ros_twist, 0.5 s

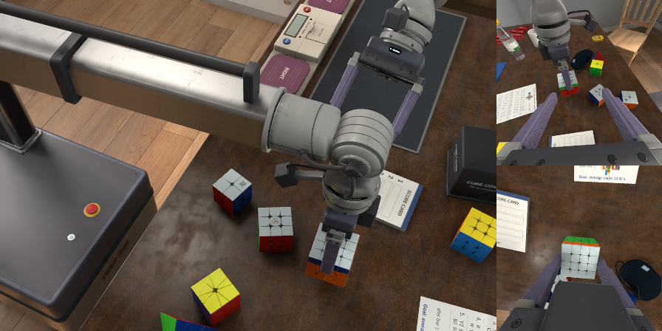R 915 -102 872, 0 0 -100, 9 -100 0, 61. L 890 29 971, -10 -81 -58, -99 12 1, 80. Camera 962 -490 1573, -26 54 -80, 90 43 0

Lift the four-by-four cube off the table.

right_twist: {linear: {x: 0.001, y: 0.000, z: -0.005}, angular: {x: 0.00, y: 0.00, z: 0.00}}
right_gripper: {position: 0.059}
left_twist: {linear: {x: 0.000, y: 0.000, z: -0.007}, angular: {x: 0.01, y: 0.00, z: 0.00}}
left_gripper: {position: 0.080}
